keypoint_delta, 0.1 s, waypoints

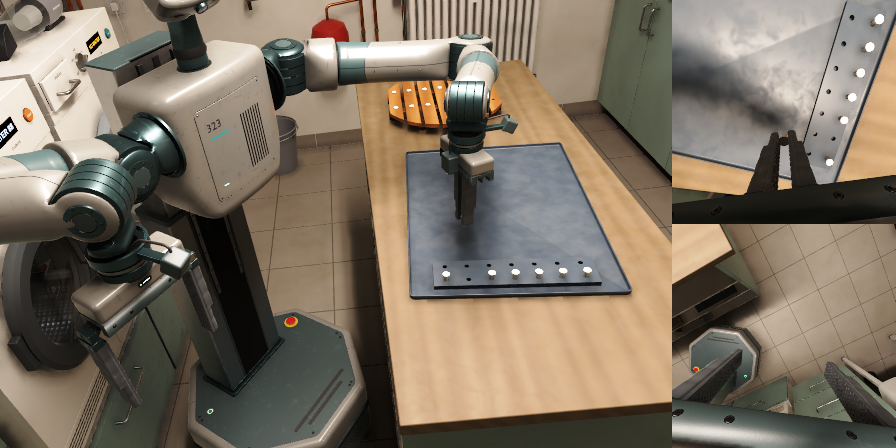R -289 548 462, 0 100 0, -56 0 -83, 128. L 185 697 900, 0 100 -1, 31 -1 -95, 14. Base. Camera 791, -7 60 79, 99 12 0

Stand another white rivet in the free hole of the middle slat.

R500501499499499500499499500 L511501621496501516504501490 B500500500
